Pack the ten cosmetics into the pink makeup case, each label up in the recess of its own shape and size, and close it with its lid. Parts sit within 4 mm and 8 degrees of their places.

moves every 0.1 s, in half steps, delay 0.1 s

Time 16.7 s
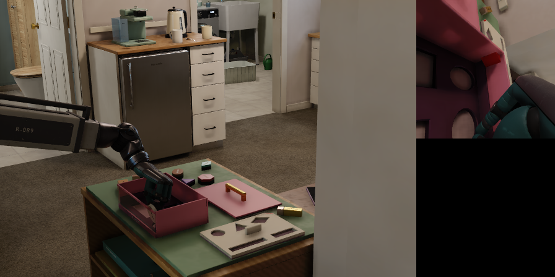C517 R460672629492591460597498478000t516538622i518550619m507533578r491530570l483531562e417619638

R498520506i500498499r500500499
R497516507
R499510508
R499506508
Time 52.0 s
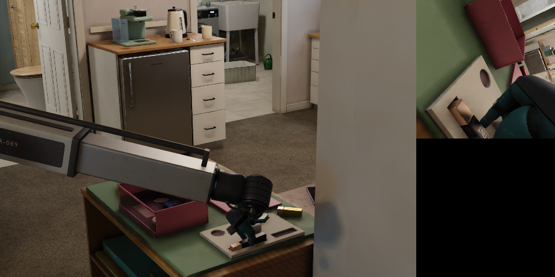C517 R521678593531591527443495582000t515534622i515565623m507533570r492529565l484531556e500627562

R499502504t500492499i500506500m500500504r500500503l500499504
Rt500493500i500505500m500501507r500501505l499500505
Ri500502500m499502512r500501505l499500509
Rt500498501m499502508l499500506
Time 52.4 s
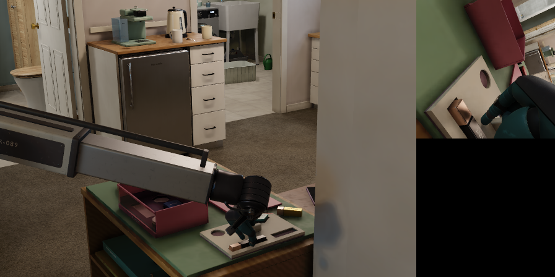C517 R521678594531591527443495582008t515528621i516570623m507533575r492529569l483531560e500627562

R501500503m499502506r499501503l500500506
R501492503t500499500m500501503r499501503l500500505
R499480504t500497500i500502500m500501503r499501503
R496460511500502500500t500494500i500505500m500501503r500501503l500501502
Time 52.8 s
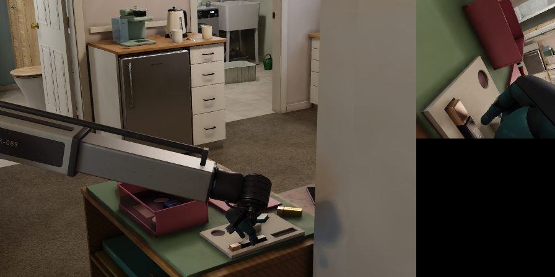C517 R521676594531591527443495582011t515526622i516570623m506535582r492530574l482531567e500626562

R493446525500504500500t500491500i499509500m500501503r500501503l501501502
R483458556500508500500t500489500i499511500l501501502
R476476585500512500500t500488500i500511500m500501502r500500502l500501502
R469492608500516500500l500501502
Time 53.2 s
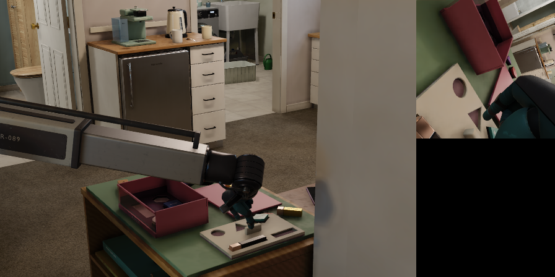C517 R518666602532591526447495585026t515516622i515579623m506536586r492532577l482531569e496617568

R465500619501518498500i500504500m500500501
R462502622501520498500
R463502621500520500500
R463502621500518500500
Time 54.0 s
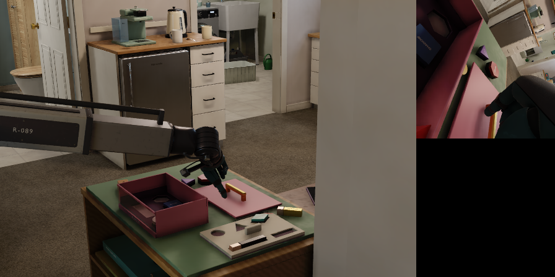C517 R503666653539591514473497596036t515510622i515585623m506536587r492531578l482532570e472615612

R464508621501518498500
R464508621500518500500
R464508623500518500500
R467508620501518498500
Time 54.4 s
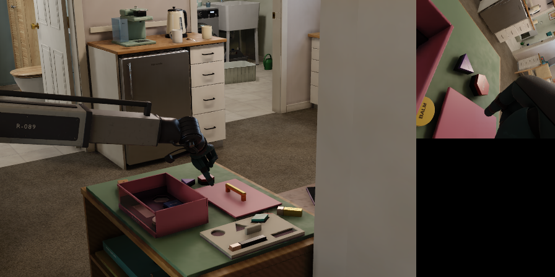C517 R495667680540591508487497599036t515510622i515585623m506536587r492531578l482532570e461616635

R468508618501518498500
R470508606501516498500
R475508589503514499500
R484506558502508501500
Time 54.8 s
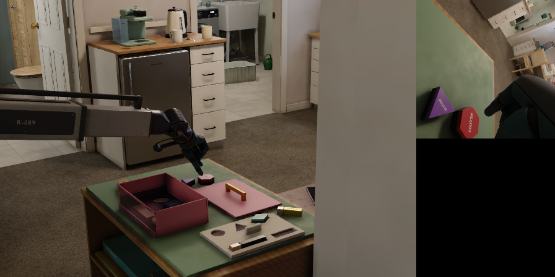C517 R488668703542591502500498600036t515510622i515585623m506536587r492531578l482532570e452617658

R493504529500504500500
R499502508
hold
hold
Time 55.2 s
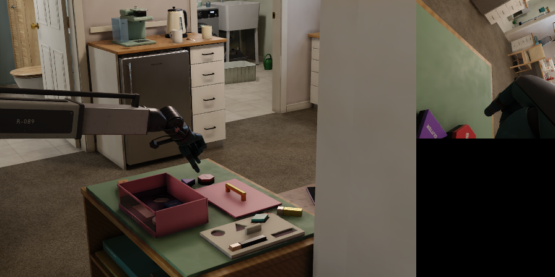C517 R486668709542591501503498600036t515510622i515585623m506536587r492531578l482532570e449617666

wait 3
R503504499
hold
R501504498
hold
hold
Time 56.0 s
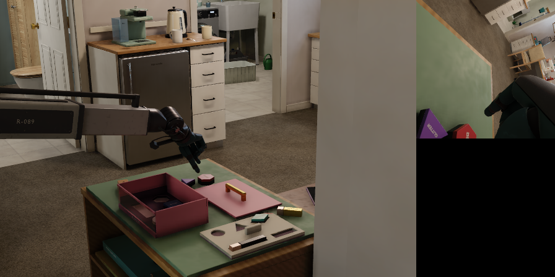C517 R486668709542591501503498600036t515510622i515585623m506536587r492531578l482532570e449617666

R510520502
R518536503t500502500i500498500
R520542503t500505500i500496501m500500499r500500499l501500500
R516540502t500501500i500499500m499500500
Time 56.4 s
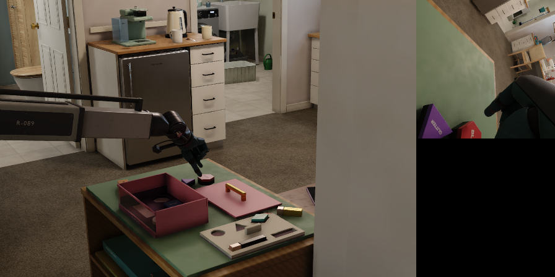C517 R489673709542591501503498600034t515510622i515584623m506536587r492531578l482532570e450621666

R513534501t500504500i500497500
R506524500t500506500i500496500
R503512499t500508500i500497500
Rt500502500i500496500m501500500
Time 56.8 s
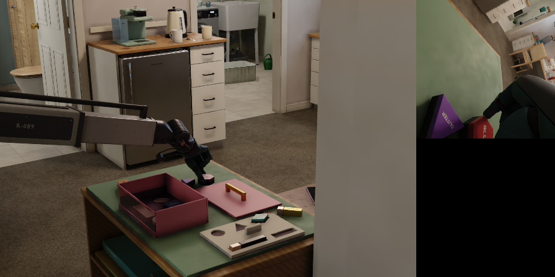C517 R491679710542591501503497600027t515516622i515579623m506536587r492531578l482532570e453627667

Rt500496500i500501500
Rt500499499i500496500m500500499
Rt501506499i501491500m500499496r500499496l501500498
Rt501512498i501487499m500498496l501499496
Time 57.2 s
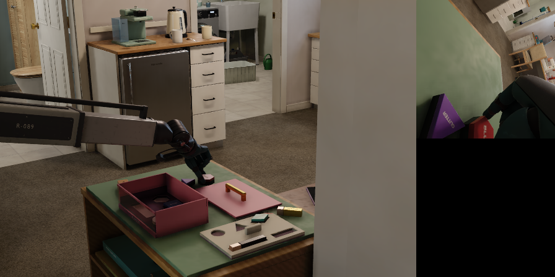C517 R491679710542591501503497600026t515515622i515578623m506536586r492531578l482532570e453627667

Rm500498496r500499496l502499496
Rt501515497i501486498m500498496r500499496l502499496
Rm500498496r500499496l502500496
Rm500499496r500499496l501499496
Rt501514498m500499496r500499496l501499496
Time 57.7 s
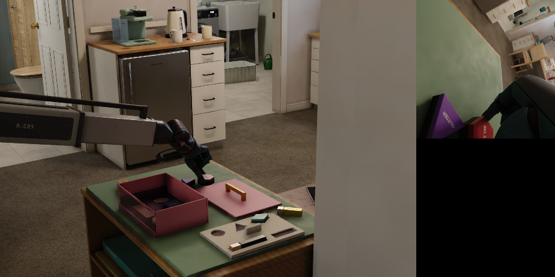C517 R491679710542591501503498600022t515517622i516576623m506533579r492530572l484531563e453627667

Rm500499496r500499496l500499496
Rm501499496r500499496
Rm501499496r500499496l500501498
R500494500m500499496r500500496
R500480500499500502500
R499452497m500500497r500500497l500501499
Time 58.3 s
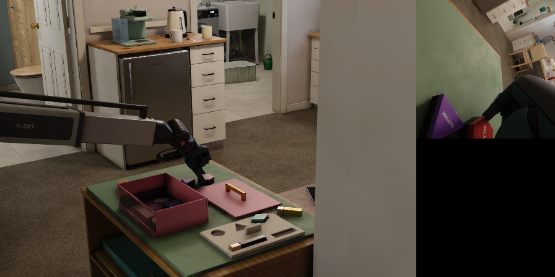C517 R490678710542591501503498600021t515517622i516575623m507532573r492528567l483530558e453626667

R495424492500494500500
R482412474500480500500
R467418453500466500500
R452444435500452500500
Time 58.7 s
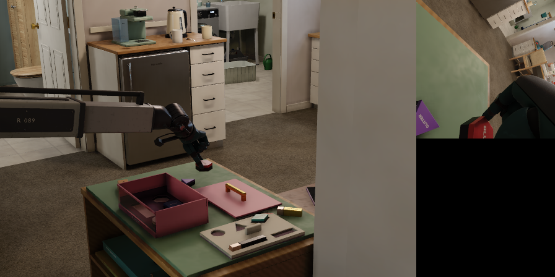C517 R488663707541591503496498600021t515517622i516575623m507532571r492528565l483531557e452613663

R441472420500440500500
R437492414500436500500
R435500411499434502500
R437504414499432502500
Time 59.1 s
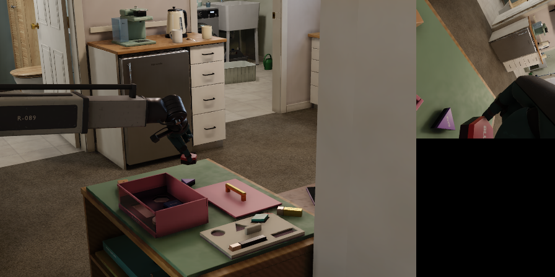C517 R476654692538590520457498590021t515517622i516575623m507532570r492528564l483531557e451605646

R438506416499434502500
R445512426499440502500
R455518438499450504500
R471520459497468503500
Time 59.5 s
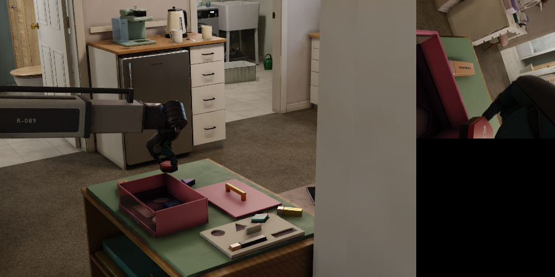C517 R462655674525590536420498560021t515517622i516575623m507532570r492528564l483531557e451606632

R486518480497484501500
R497512492
R501506498499498502500
hold
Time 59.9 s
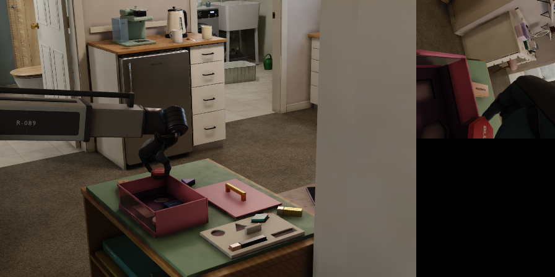C517 R457657669519591538412498547021t515517622i516575623m507532570r492528564l483531557e452608630

hold
R498528499506500496500
R499550497514502490500
R499560497514502490500
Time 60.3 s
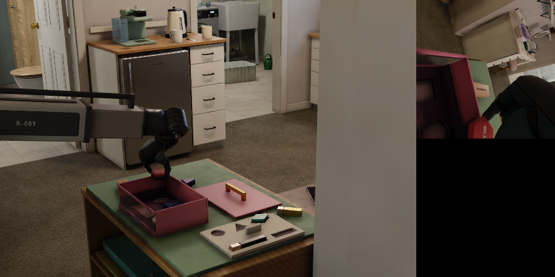C517 R457659669519590540412498547021t515517622i516575623m507532570r492528564l483531557e451610629

R500560496511500494500
R501550498
R502538501
R502526501
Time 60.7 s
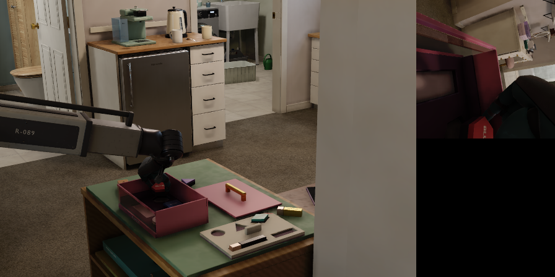C517 R457671668524585547412498547021t515517622i516575623m507532570r492528564l483531557e449621626

R500518500t500511498i500490499
R499514497t500504500i500497500
R499512497495500502500t500499500i500501500r500500501
R502512501489500506500r500500501
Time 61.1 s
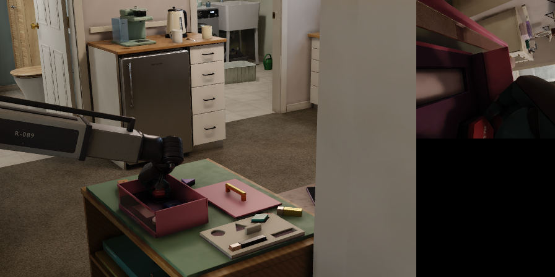C517 R457675668523585547412498547022t515517622i515576623m507532570r492528564l483531557e449625626

R504514506484500509500t500499500i500501500r500500499
R507510505489500506500r500500499
R506504500t501498500i501503500
Rt501496500i501504500
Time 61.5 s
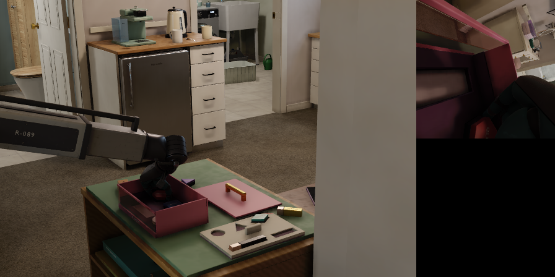C517 R457677668519590539412498548025t515514622i515577623m507532570r492528565l483531557e452625629

Rt500497500i500503500
R502504501i500503500m500501506r500500503l500500502
Ri499502500m500502509r499501506l500500508
R502502501t500501500m499502509l500499508
